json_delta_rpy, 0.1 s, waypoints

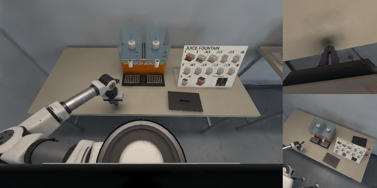R 577 164 69, 0 0 -100, -2 -100 0, 9. Base. Head 0 58. Camera 239 0 724, 53 0 -85, 0 -100 0

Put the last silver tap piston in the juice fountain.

{"arm": {"position": {"x": -0.4, "y": 0.1, "z": 42.8}, "rotation": {"roll": 0.1, "pitch": -0.2, "yaw": 0.5}, "grip": 0.00}, "base": {"forward": 0.0, "left": -0.3, "turn_left": 0.0}, "head": {"pan": 0.5, "tilt": -0.9}}
